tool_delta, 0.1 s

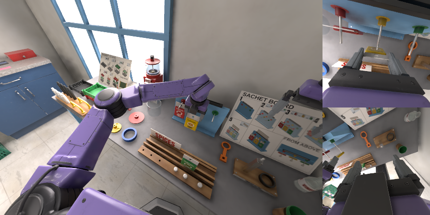R 407 262 209, 0 100 0, 71 0 -70, 94. L 173 426 386, 11 98 18, 85 0 -52, 69. Base. Camera 607, 0 69 72, 100 0 0

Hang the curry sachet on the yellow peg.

L513499504500500500497 B500500500
